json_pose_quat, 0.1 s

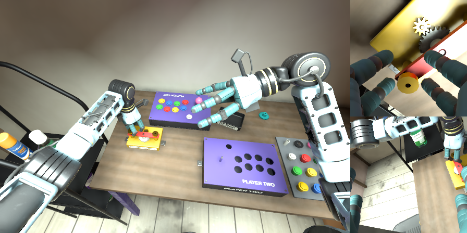R 403 -110 380, 7 89 -45, 85 -29 -44, 112, tips 19 -66 131, 19 66 131, -19 66 131, -19 -66 131. L 575 119 82, 0 0 -100, -83 -56 0, 33, tips 19 24 131, 19 -24 131, -19 -24 131, -19 24 131. Base. Head -7 50. Camera 130 -10 681, 63 -8 -77, -12 -99 0
{"right": {"position": [0.403, -0.110, 0.380], "rotation": [0.441, -0.752, -0.401, -0.280], "gripper": 0.112, "thumb": [0.019, -0.066, 0.131], "index": [0.019, 0.066, 0.131], "middle": [-0.019, 0.066, 0.131], "ring": [-0.019, -0.066, 0.131]}, "left": {"position": [0.575, 0.119, 0.082], "rotation": [0.002, -0.882, 0.471, 0.000], "gripper": 0.033, "thumb": [0.019, 0.024, 0.131], "index": [0.019, -0.024, 0.131], "middle": [-0.019, -0.024, 0.131], "ring": [-0.019, 0.024, 0.131]}, "base": [0.000, 0.000, 0.000], "head": [-0.120, 0.879]}

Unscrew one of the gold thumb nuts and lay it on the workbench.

{"right": {"rotation": [0.440, -0.753, -0.401, -0.280]}, "left": {"position": [0.564, 0.116, 0.083], "rotation": [0.002, -0.684, 0.729, 0.000], "thumb": [0.019, 0.024, 0.132], "index": [0.019, -0.025, 0.131]}}
